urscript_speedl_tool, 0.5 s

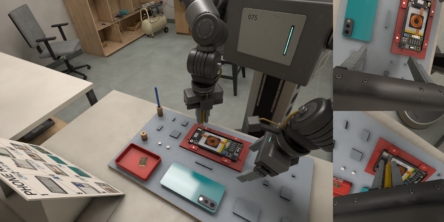R 75 460 477, 0 100 0, 99 0 17, 14. L 169 452 296, -38 88 27, 55 -1 84, 94. Camera 552, -7 65 76, 99 10 0

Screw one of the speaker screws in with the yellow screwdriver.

speedl(in_tool([-0.003, -0.004, 0.001, 0.00, 0.00, -2.22]), a=5) # right
rq_move(255) # right
speedl(in_tool([0.000, 0.000, 0.000, 0.00, 0.00, 0.00]), a=5) # left
rq_move(38) # left
